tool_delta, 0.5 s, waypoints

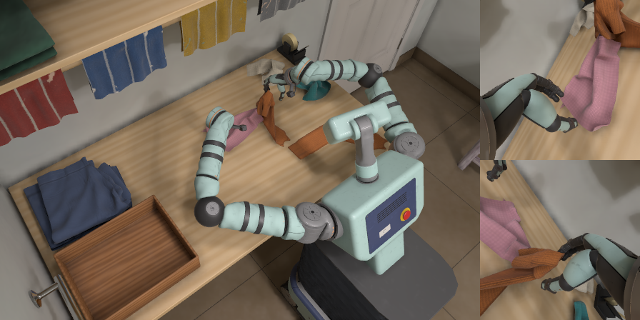R 145 1114 1058, -5 100 3, -78 -6 62, 50, tips 13 8 105, 18 71 105, 3 71 105. L -55 1149 910, -1 100 3, 18 3 -98, 44, tips 13 -11 104, 17 -68 105, 3 -67 105. Base. Camera 2052, 1 83 56, 100 -2 0

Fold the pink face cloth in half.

R500500500500500500501t500499499i500501500m500500500 L508520578499501517501t500501500i500500500m500500500 B500500500
